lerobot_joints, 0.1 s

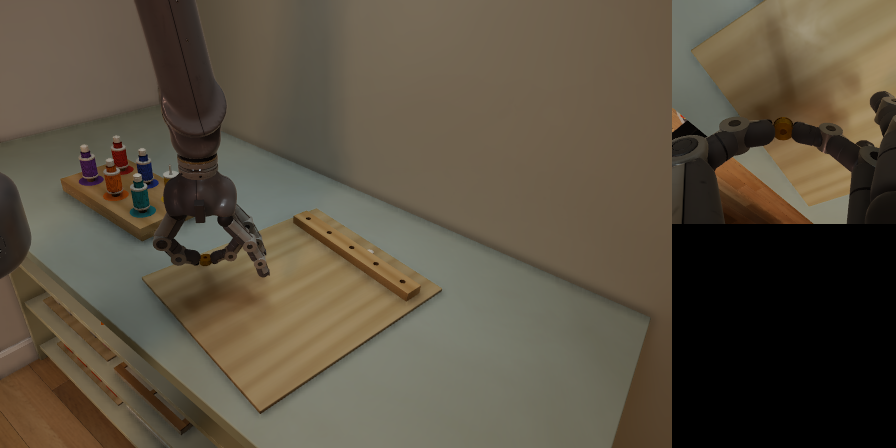R joints -4 42 -8 130 33 11 7, 443 -30 82, 0 0 -100, 66 -75 1, 15, tips 0 -21 157, 30 96 175, 0 17 160, -30 97 175. Torso joints 897. Base. Camera -55 -521 606, 76 37 -53, 49 -87 8
{"j1.pos": -3.7, "j2.pos": 42.5, "j3.pos": -8.5, "j4.pos": 129.8, "j5.pos": 33.5, "j6.pos": 11.0, "j7.pos": 7.2, "grip.pos": 10, "thumb_x.pos": 0.0, "thumb_y.pos": -21.0, "thumb_z.pos": 157.2, "index_x.pos": 30.3, "index_y.pos": 96.4, "index_z.pos": 175.5, "middle_x.pos": 0.0, "middle_y.pos": 17.1, "middle_z.pos": 159.6, "ring_x.pos": -30.3, "ring_y.pos": 96.7, "ring_z.pos": 175.1, "t1.pos": 896.5, "forward.pos": 0.0, "left.pos": 0.0, "turn_left.pos": 0.0}

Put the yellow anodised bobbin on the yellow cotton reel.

{"j1.pos": -14.8, "j2.pos": 42.8, "j3.pos": -13.7, "j4.pos": 125.4, "j5.pos": 32.3, "j6.pos": 17.6, "j7.pos": 12.7, "grip.pos": 0, "thumb_x.pos": 0.0, "thumb_y.pos": -15.7, "thumb_z.pos": 155.0, "index_x.pos": 30.3, "index_y.pos": 95.0, "index_z.pos": 176.2, "middle_x.pos": 0.0, "middle_y.pos": 8.4, "middle_z.pos": 156.0, "ring_x.pos": -30.3, "ring_y.pos": 94.1, "ring_z.pos": 176.6, "t1.pos": 896.5, "forward.pos": -0.1, "left.pos": 0.0, "turn_left.pos": 0.0}
